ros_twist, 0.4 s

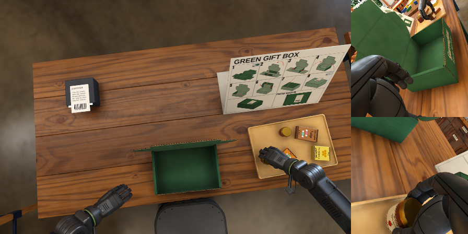R 468 -321 820, 0 0 -100, 71 71 0, 35, tips 13 14 104, 18 62 105, 3 61 106, -10 55 102, -23 56 92. L 388 251 943, 9 -15 -98, -49 85 -18, 52, tips 12 -7 105, 18 -72 105, 4 -72 105, -11 -72 102, -23 -74 92. Base. Camera 518 44 1851, 16 -1 -99, -10 -100 0

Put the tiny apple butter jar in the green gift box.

right_twist: {linear: {x: -0.001, y: -0.002, z: 0.122}, angular: {x: 0.00, y: 0.00, z: 0.00}}
right_gripper: {position: 0.020}
right_thumb: {thumb_x: 0.000, thumb_y: 0.000, thumb_z: 0.000}
right_index: {index_x: 0.000, index_y: 0.000, index_z: 0.000}
right_middle: {middle_x: 0.000, middle_y: 0.000, middle_z: 0.000}
right_ring: {ring_x: 0.000, ring_y: 0.000, ring_z: 0.000}
right_little: {little_x: 0.000, little_y: 0.000, little_z: 0.000}
left_twist: {linear: {x: 0.000, y: 0.000, z: 0.000}, angular: {x: 0.00, y: 0.00, z: 0.00}}
left_gripper: {position: 0.052}
left_thumb: {thumb_x: 0.000, thumb_y: 0.000, thumb_z: 0.000}
left_index: {index_x: 0.000, index_y: 0.000, index_z: 0.000}
left_middle: {middle_x: 0.000, middle_y: 0.000, middle_z: 0.000}
left_ring: {ring_x: 0.000, ring_y: 0.000, ring_z: 0.000}
left_little: {little_x: 0.000, little_y: 0.000, little_z: 0.000}
cmd_vel: {linear: {x: 0.000, y: 0.000}, angular: {z: 0.000}}
